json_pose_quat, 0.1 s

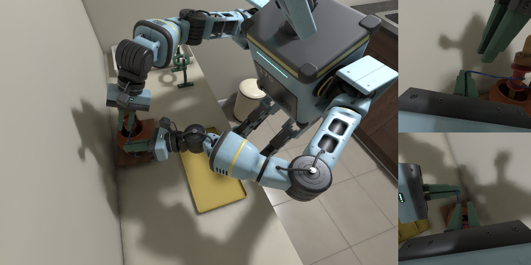R 727 -1 278, 42 16 -89, 88 -29 37, 14. L 740 43 232, 90 -42 -14, -44 -83 -35, 3. Base. Camera 716 418 765, -30 -49 -82, -88 48 3
{"right": {"position": [0.727, -0.001, 0.278], "rotation": [0.066, 0.772, 0.591, 0.222], "gripper": 0.014}, "left": {"position": [0.740, 0.043, 0.232], "rotation": [0.025, 0.696, -0.290, 0.657], "gripper": 0.003}, "base": [0.000, 0.000, 0.000]}

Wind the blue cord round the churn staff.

{"left": {"position": [0.740, 0.044, 0.232], "gripper": 0.000}}
